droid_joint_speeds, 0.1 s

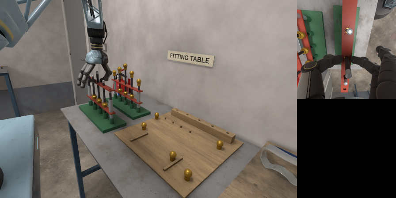R joints -41 43 25 84 -17 59 -117, 463 636 218, -5 -1 -100, -99 -12 5, 21, tips 0 -23 159, 30 96 176, 0 22 161, -30 95 176. Torso joints 576. Camera 219 -256 466, 52 78 -36, 84 -54 4

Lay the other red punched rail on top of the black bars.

[-0.03, 0.10, -0.01, -0.06, 0.00, 0.05, 0.01, 0.96, 0.000, 0.000, 0.000, 0.000, 0.000, 0.000, 0.000, 0.000, 0.000, 0.000, 0.000, 0.000, 0.000]
